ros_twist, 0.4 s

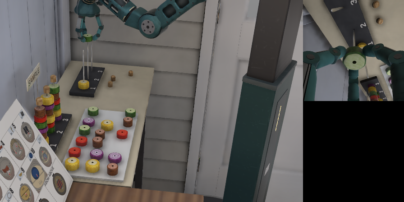R 621 4 206, 0 0 -100, -87 50 0, 33, tips 0 -23 153, 23 13 152, -22 13 153. Base. Camera -451 1400 894, 42 -77 -48, -86 -51 6

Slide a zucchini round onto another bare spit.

twist: {linear: {x: 0.001, y: -0.003, z: -0.054}, angular: {x: 0.00, y: 0.00, z: 0.00}}
gripper: {position: 0.018}
thumb: {thumb_x: 0.000, thumb_y: 0.000, thumb_z: 0.000}
index: {index_x: 0.000, index_y: 0.000, index_z: 0.000}
middle: {middle_x: -0.003, middle_y: 0.000, middle_z: 0.000}
cmd_vel: {linear: {x: 0.000, y: 0.000}, angular: {z: 0.000}}
